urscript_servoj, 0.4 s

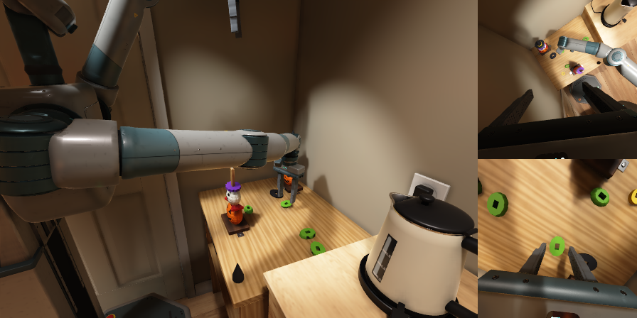R joints 79 -6 -98 33 -90 78 -157, 761 21 48, -1 0 -100, -29 96 0, 58. L joints 152 -16 147 48 33 109 140, 613 181 713, 6 -3 -100, -48 -88 0, 128. Torso joints 712. Base. Camera 253 -659 577, 36 85 -38, 92 -40 -3
servoj([1.3842, -0.1041, -1.7088, 0.5704, -1.5656, 1.3574, -2.7459]) # right
rq_move(139) # right
servoj([2.6497, -0.2810, 2.5584, 0.8363, 0.5744, 1.8971, 2.4350]) # left
rq_move(0) # left
set_torso([0.712])
set_base([0.000, 0.000, 0.0000])

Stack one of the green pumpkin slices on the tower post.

servoj([1.3771, -0.1159, -1.7115, 0.5444, -1.5724, 1.3418, -2.7600]) # right
set_base([0.000, 0.000, -0.0002])
